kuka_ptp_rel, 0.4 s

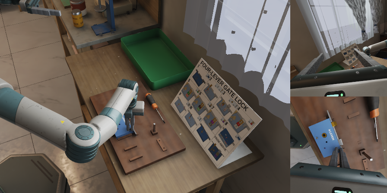R joints 48 74 -62 101 77 -80 166, 505 -530 56, 0 1 -100, 63 -78 -1, 8. L joints 92 33 -79 134 21 -47 -111, 557 -101 512, 56 -83 -7, -83 -55 -12, 128. Torso joints 774. Base. Camera -51 -1135 1125, 51 47 -72, 67 -74 0

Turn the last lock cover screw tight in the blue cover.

R: PTP_REL {A1 1.97, A2 0.29, A3 -2.68, A4 0.20, A5 0.03, A6 0.90, A7 -35.17}
R: GRIP(22.9)
L: PTP_REL {A1 -0.10, A2 -0.01, A3 -0.02, A4 0.01, A5 -0.10, A6 0.00, A7 -0.01}
